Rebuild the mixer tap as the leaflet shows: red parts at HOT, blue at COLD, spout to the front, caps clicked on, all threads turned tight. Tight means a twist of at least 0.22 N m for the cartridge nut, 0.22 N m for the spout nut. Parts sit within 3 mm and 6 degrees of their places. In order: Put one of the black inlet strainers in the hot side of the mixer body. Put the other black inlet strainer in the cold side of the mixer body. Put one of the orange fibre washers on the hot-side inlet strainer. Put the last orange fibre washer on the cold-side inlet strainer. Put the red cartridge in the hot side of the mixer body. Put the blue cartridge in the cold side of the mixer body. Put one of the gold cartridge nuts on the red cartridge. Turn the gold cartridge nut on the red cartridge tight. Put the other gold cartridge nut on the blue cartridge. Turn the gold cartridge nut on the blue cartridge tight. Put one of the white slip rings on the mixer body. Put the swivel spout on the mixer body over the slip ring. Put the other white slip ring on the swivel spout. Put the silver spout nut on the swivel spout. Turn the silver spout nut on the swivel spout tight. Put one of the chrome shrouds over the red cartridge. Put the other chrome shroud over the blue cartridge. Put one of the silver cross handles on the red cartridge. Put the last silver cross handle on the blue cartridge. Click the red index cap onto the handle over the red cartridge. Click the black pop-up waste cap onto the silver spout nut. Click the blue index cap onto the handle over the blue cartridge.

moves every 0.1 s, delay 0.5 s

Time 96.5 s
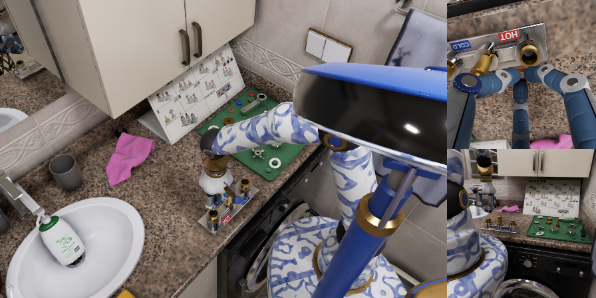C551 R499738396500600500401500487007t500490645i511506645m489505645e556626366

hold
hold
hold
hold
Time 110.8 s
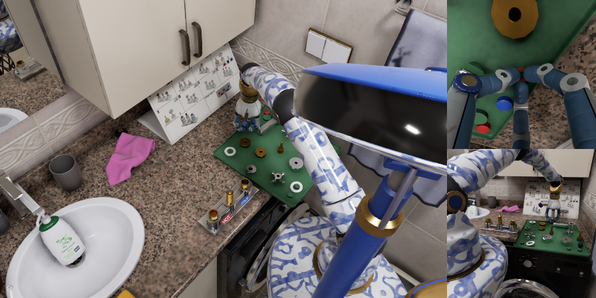C551 R527761489500600501425500566008t500489645i511505645m489506645e546667417

R498483479500495500500
R498486468500493500500
R497489458499491500500
R497490450499491499500
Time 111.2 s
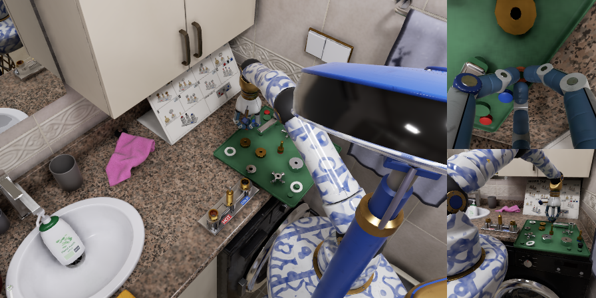C551 R527756489500600501425500566008t500489645i511505645m489506645e547665416

R497489443499491499500
R496488439499492500500
R496489440499492500500e508471460
R496490444499491499500
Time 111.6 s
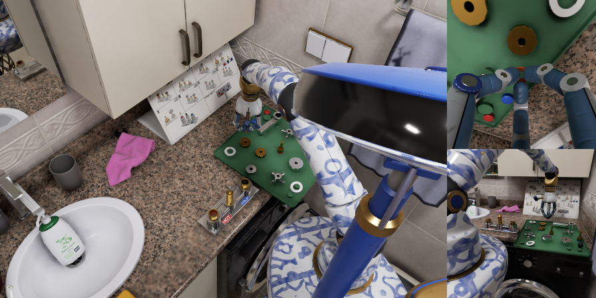C551 R526750478499600501419499559008t500489645i511505645m489506645e547654408

R496490447499491499500
R498491454499491499500
R498493462499492499500
R498495469499492499500
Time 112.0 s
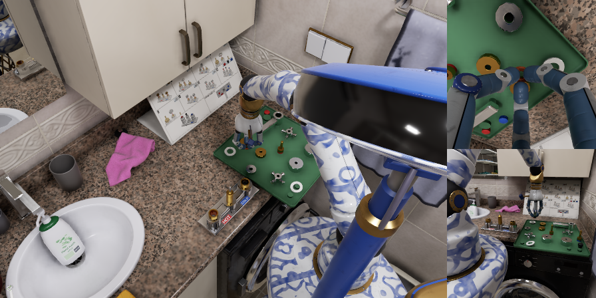C551 R525746457499600501413499549008t500489645i511505645m489506645e551639393

R498496476499492500500
R499497484499493500500
R499498491499496500500
R499499496499498500500
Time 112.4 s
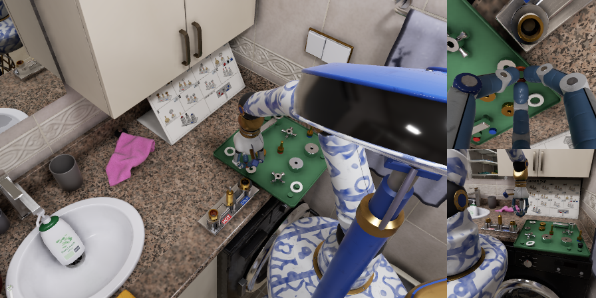C551 R523742432499600501407499536008t500489645i511505645m489506645e556630378

hold
hold
hold
R500504500
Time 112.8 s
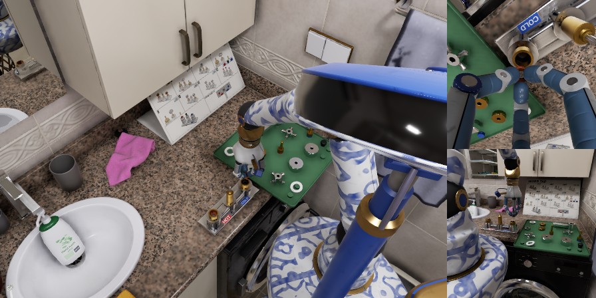C551 R523740423500600501403499526008t500489645i511505645m489506645e560626372

R500508500
R500512501
R500514500
R500513500
R500509500
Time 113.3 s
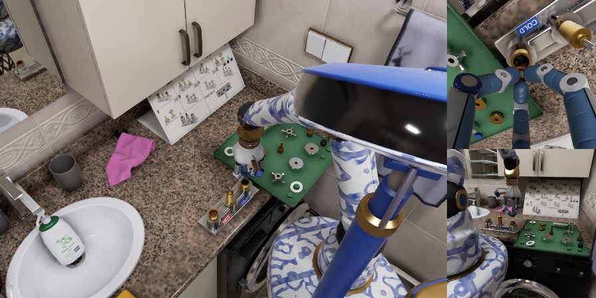C551 R522740422500600500403500525008t500489645i511505645m489506645e560626372

R500506500
R500504500
hold
hold
